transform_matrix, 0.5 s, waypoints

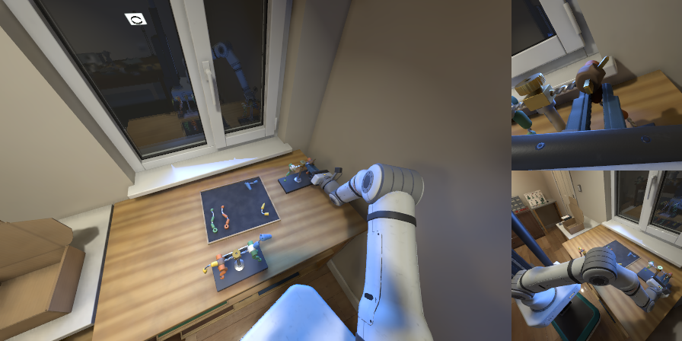R 584 537 909, 21 98 -1, 93 -20 -32, 12. Base. Head 52 47. Camera -27 212 1547, 42 53 -73, 78 -62 0
matrix: 0.313 0.926 0.210 0.584 -0.061 -0.201 0.978 0.537 0.948 -0.319 -0.006 0.909; gripper: 0.012
base: 0.000 0.000 0.000
head: 0.900 0.822

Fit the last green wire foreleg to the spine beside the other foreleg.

matrix: 0.314 0.926 0.211 0.584 -0.061 -0.202 0.978 0.534 0.947 -0.320 -0.007 0.909; gripper: 0.026
head: 0.899 0.822
